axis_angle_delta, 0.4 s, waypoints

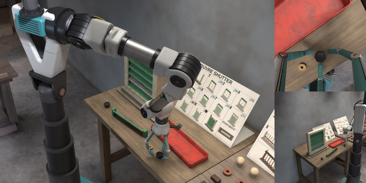R 221 -441 25, 0 0 -100, -100 0 0, 52, tips 0 -33 200, 28 16 199, -28 16 199. Base. Camera -870 -965 1206, 71 42 -56, 52 -86 0

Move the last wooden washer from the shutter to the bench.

position: 1.0 0.3 6.2; rotation: -0.26 -0.44 0.86 0.4; gripper: 3.7; thumb: 0.0 1.0 -0.2; index: -1.0 -0.6 -0.2; middle: 1.0 -0.6 -0.2
base: 0.0 0.0 0.0
